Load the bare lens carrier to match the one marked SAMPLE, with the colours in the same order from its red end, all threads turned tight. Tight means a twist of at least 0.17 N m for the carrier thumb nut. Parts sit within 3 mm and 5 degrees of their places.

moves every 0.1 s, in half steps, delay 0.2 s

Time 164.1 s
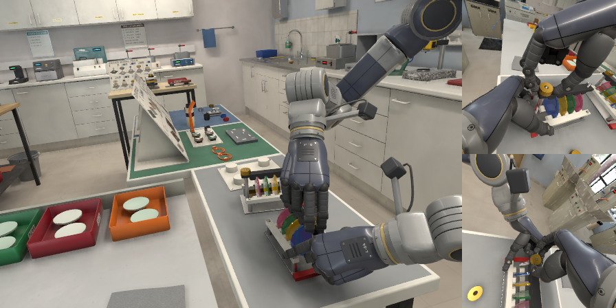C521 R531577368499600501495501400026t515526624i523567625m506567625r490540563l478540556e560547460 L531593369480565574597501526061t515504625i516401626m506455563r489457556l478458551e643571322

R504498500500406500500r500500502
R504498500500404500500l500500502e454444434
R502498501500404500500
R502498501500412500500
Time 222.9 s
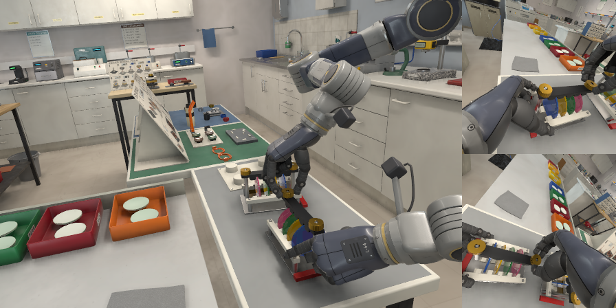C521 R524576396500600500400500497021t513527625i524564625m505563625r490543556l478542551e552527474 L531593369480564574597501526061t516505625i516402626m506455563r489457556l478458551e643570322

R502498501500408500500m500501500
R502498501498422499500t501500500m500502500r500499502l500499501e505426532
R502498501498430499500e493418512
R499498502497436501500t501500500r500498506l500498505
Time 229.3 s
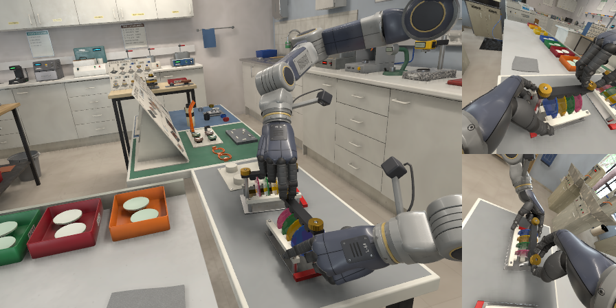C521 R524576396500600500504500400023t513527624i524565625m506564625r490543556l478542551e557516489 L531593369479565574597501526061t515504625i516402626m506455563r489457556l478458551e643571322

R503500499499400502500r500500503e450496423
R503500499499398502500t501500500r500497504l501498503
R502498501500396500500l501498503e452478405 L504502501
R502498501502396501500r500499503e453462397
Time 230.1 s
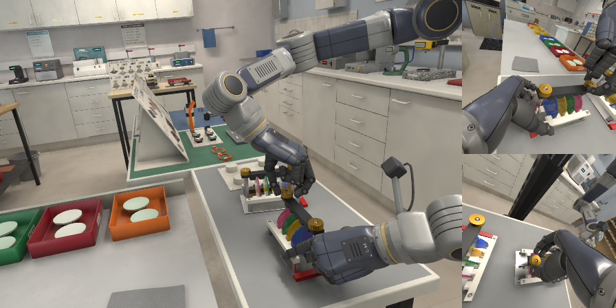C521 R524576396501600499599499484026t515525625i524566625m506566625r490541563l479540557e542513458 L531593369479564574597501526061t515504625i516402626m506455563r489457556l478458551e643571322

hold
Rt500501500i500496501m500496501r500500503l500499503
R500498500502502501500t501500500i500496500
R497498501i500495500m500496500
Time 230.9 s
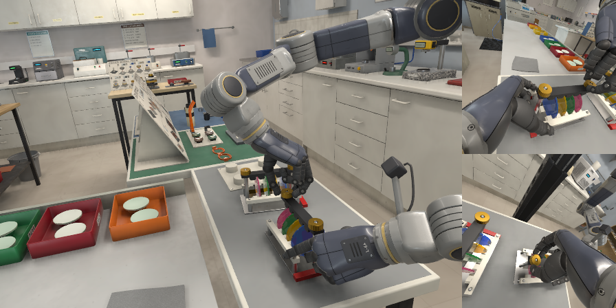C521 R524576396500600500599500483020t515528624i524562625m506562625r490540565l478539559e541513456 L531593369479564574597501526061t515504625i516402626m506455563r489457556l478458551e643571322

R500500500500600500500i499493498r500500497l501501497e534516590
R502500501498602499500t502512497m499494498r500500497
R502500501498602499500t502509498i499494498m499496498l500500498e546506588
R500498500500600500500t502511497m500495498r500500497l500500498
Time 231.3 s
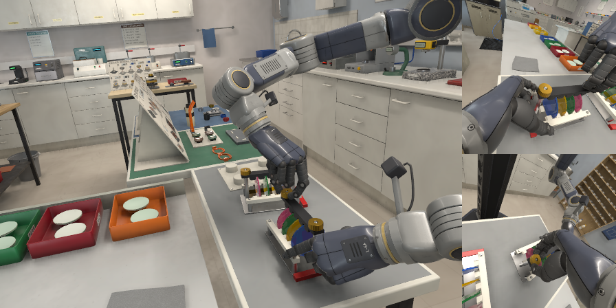C521 R524577396500600500563500423017t514529624i524562625m506561625r490540561l479540555e549516475 L531593369479565574596501526061t515504625i516402626m506455563r489457556l478458551e644570322

R500498500500592500500t502510497m500496498l500500498
R500500500498584499500t502512497i499494498m500495498r500501497l500501498e525464546
R500500500498576499500t503514496i498492498m500494498l500501498
R500498500500566500500t503513497i498493498m500495498r500501498
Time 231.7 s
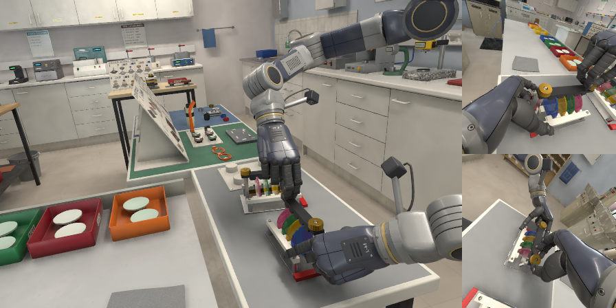C521 R523577396500600500505500400017t515529624i524562625m506561624r490540559l479540553e556515487 L531593369479564574596501526061t515504625i516402626m506455563r489457556l478458551e643571322

R500500500500560500500t502511497i498494498m500496498r500501498l500501499e502472507
R503500499500560500500t502509498m500497499l500501499e509522505
R502500501500566500500t501510498r499501499e514560503
R500500500500572500500t502511497m500496498r499501499
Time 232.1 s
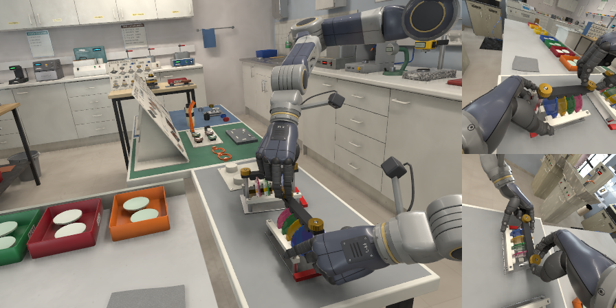C521 R523577397500600500457500410017t515529624i523562625m506561624r490542556l478541551e557505492 L531593369479564574596501526061t515504625i517402626m506455563r489457556l478458551e643571322

R500500500500580500500t503514496i499493498m499494498
R500500500500592500500i499492498r500501500
R500500500502600501500t503515496e470560427
R500500500502604501500m500495498
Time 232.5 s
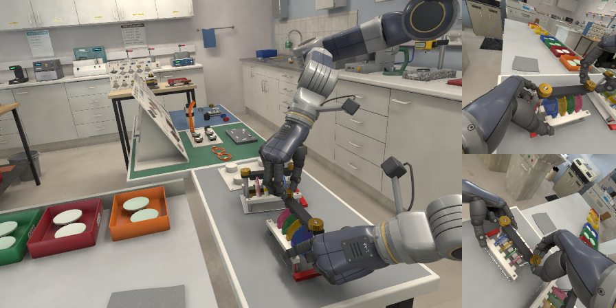C521 R523576397501600499414500448017t515529624i523562625m506561624r490543556l478542551e559518490 L531593369479564574596501526061t515504625i517402626m506455563r489457556l478458551e643571323

R500500500502588501500e469538413
R500500500503548499500
hold
Lt500465500i500536501
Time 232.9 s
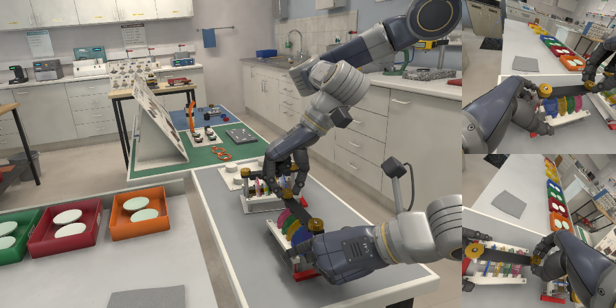C521 R523576397500600499401500513017t514529624i523561625m506561625r490543556l478542551e553530474 L531593369479564574596501526061t515504625i517402626m506455563r489457556l478458551e643571323

hold
Rt502509498i499496499m500497499
Rt500502500i500499500m500499500
R499500502500482500500t500499500i500501500m500501500
R499500502500442500500t500498500i500503500m500503500
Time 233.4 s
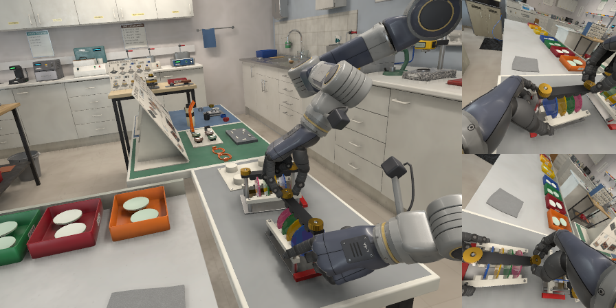C521 R523576397500600499401500515018t514528624i523561625m506561625r490543556l478542551e552530471 L531593369479564574596501526061t515504625i516402626m506455563r489457556l478458551e643571322

R502500501503410499500t500498500e527456581
R504500501502400501500
R504500501500402500500t500500499i500501500m500501500e524436567
R502500501498414499500t500501500i500502500m500502500r500499502l500499501
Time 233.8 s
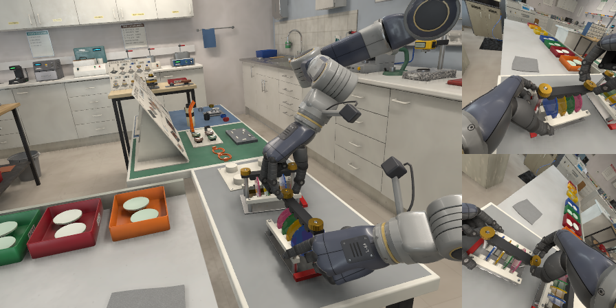C521 R523576396500600501406500467024t514525625i523564625m506563625r490543556l478542551e556525482 L531593369479564574597501526061t515504625i516402626m506455563r489457556l478458551e643571322

R500498500498426499500t501502500i500502500m500502500r500497503l501497503e497424520
R502498501498434499500i500502500m500502500r500499505l500499504
R500498500498438499500r500499503l500499503
R500498500500440500500r500500502l500501504
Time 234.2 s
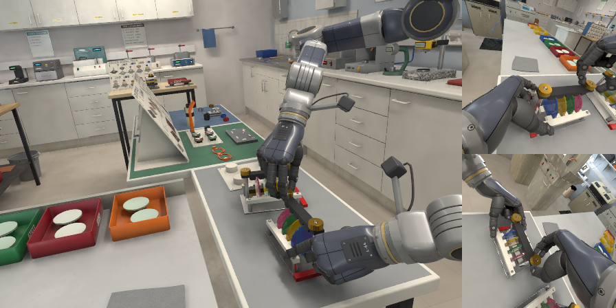C521 R523577397500600500448501414025t515526624i523566625m506566625r490541559l478540554e558507492 L531593369479564574597501526061t515504625i516402626m506455563r489457556l478458551e643571322

R501498498500438500500r500500502l501499504e499540491
R501498498498428499500r500500502l501499504e501576481
R503498499498416499500r500500502
R504500500500408500500r500500502
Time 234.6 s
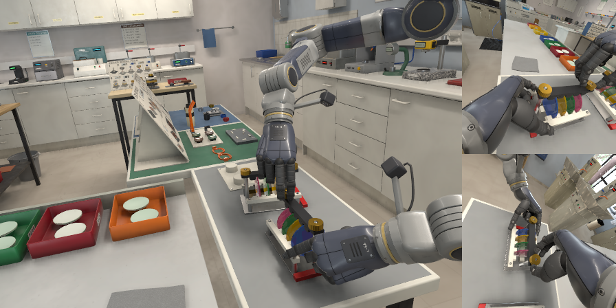C521 R523576397500600501488501401025t515527624i523566625m506566625r490541562l478539558e557509491 L531593369479564574597501526061t515504625i516402626m506455563r489457556l478458551e643571322

R503500499499402502500r500500502e453506427
R503500499499398502500r500500502
R502500501501396503500e450484406
R502500501502396501500e453470399
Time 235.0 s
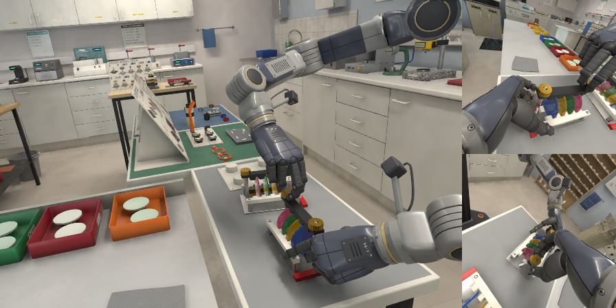C521 R523576396500600499556499417025t515527624i523567625m506566625r490541564l479539559e552518480 L531593369479565574597501526061t515504625i516402626m506455563r489457556l478458551e643571322

R502498501502398501500r500500501e461464400
R502498501502426501500
R502498501502466501500
hold
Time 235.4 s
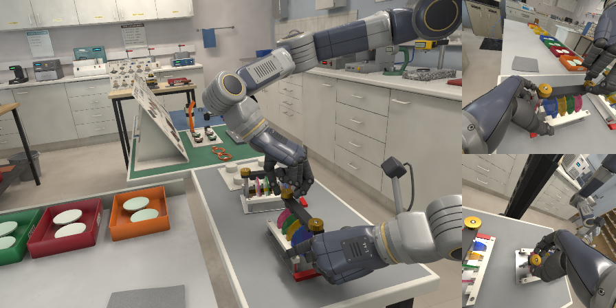C521 R524576396501600499598499479025t515526625i523567625m506566625r490541566l479539559e542513460 L531593369479564574597501526061t515504625i516402626m506455563r489457556l478458551e643571322

hold
Rt500502500i500499500
Rt500506500i500495500m501496501
hold
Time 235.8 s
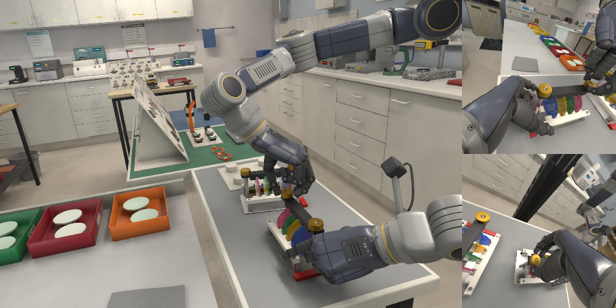C521 R524576397501600500599499487025t515527625i523566625m506566625r490541566l479539559e541512455 L531593369479564574597501526061t515504625i516402626m506455563r489457556l478458551e643571322

R502500501499502502500t500501500i500495500m500495500
R502500501499510502500t500505498i500498499m500499499
R502502501500544500500t501511497i499496499m500497498r500500498l500501498e511510538
R500500500500582500500t502518495i499494498m500495497r500500497l501500497
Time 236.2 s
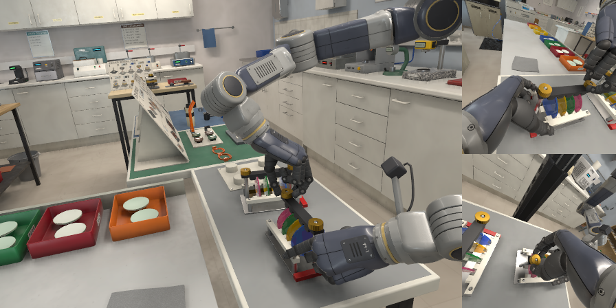C521 R524576396500600500599500484020t515528625i524563626m506562626r490541566l479539559e541512456 L531593369479564574597501526061t515504625i516402626m506455563r489457556l478458551e643571322

R500498500500600500500t502515496m500496498l501501497e534514592
R502500501498602499500t502515496i499493498m499495498r500500497l501501497
R502500501498602499500r500500497e546508588
R501498498500600500500t503515495i499492497l500500498
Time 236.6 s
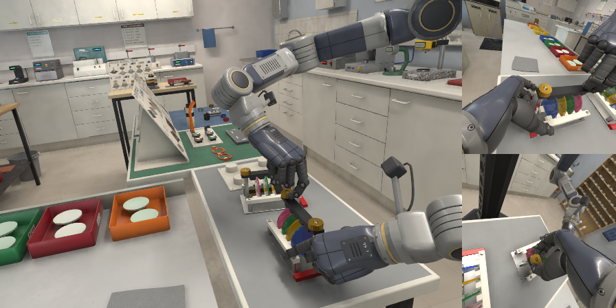C521 R523577397500600500572500430018t515530624i524563626m507563625r490541563l479540556e546515470 L531593369479564574597501526061t515504625i516402626m506455563r489457556l478458551e644571322

R501498498500592500500r500500497l500500498
R499498497498584499500e525464546
R498498499498576499500r500501497l500501498
R500498500500568500500
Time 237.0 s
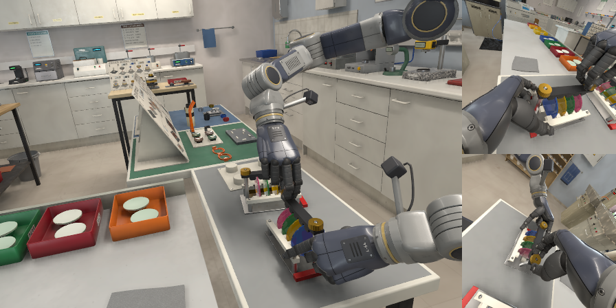C521 R523577397500600500499500400017t515530624i524562625m506562625r490541559l479540553e556512489 L531593369479565574597501526061t515504625i516402626m506455563r489457556l478458551e643571322

R501500498500562500500e500464506
R501500498500560500500r500501498l500501499e507516505
R501498498500566500500e513556505
R501500498500572500500
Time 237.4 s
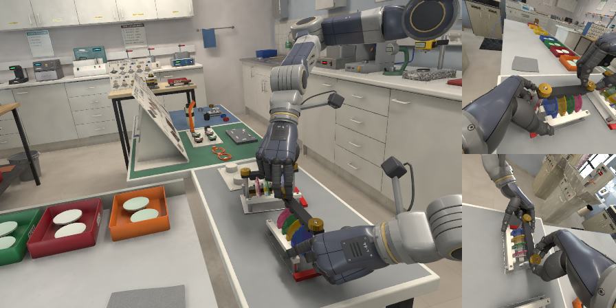C521 R523577397500600501458501409017t515530624i525562625m506562625r490541557l478541552e557504492 L531593369479564574597501526061t515504625i516402626m506455563r489457556l478458551e643571322

R500500500500578500500
R498498499500590500500
R498498499502600501500e473566430
R498498499502604501500
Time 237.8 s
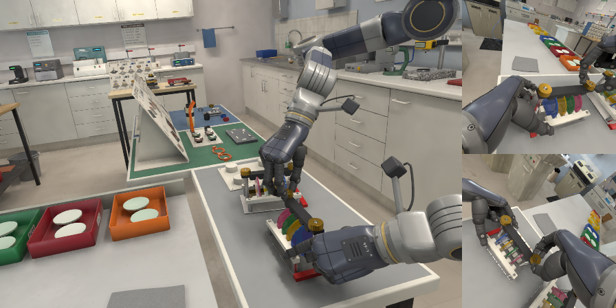C521 R523577397501600499416500446017t515530624i524562625m506562625r490542556l478542551e559517490 L531593369479565574597501526061t515504625i516402626m506455563r489457556l478458551e643571322

R498498499502592501500e467542411
R500500500502552501500
hold
R501498503503504499500
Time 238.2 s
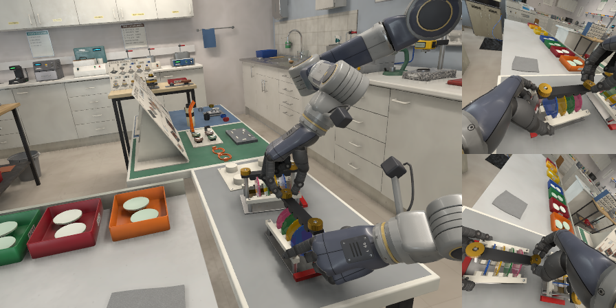C521 R523577397500600499401500514017t514530624i524562625m506562625r490542556l478542551e553530472 L531593369479564574596501526061t516504625i516402626m506455563r489457556l478458551e643571323

hold
hold
Rt503511498i498495499m500497499r500501500
R499498502501492498500t501502500i500499500m500499500r500501500
R499500502501456498500t500499500i500501500m500501500r500499500e512480543
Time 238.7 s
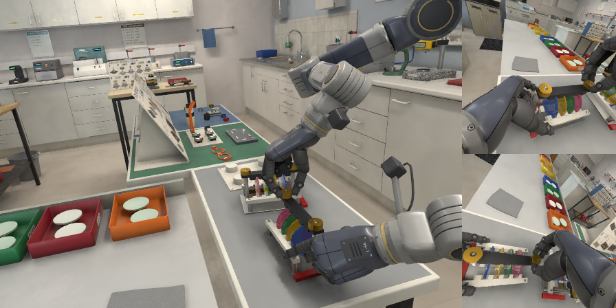C521 R523576397500600499401500515017t514530624i524562625m506562625r490542556l478542551e552530472 L531593369479564574596501526061t516504625i516402626m506455563r489457556l478458551e643571323

R500500500502418501500t500498500i501503500m500503500r500499500
R502500501502400501500t500499499e532450585 Lt498466500i502536501
R503500503500398500500i500502500
R503500503500412500500e517434551
